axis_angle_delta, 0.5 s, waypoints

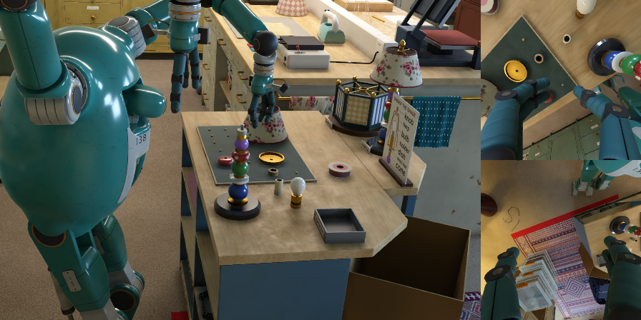R 307 -315 1249, 0 0 -100, 0 100 0, 126, tips 0 -75 146, 12 74 147, -12 74 147. L 427 275 978, 0 0 -100, -40 -92 0, 35, tips 0 28 145, 12 -24 146, -12 -24 146. Base. Camera 531 -1464 1651, -8 90 -42, 99 12 6

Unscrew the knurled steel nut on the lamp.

right position: 0.0 0.0 0.0
left position: -1.7 -7.4 6.0; rotation: 0.00 0.00 -1.00 54.8; gripper: 3.4; thumb: 0.0 -0.1 0.0; index: 0.0 0.0 0.1; middle: 0.0 -0.1 0.1
base: 0.0 0.0 0.0
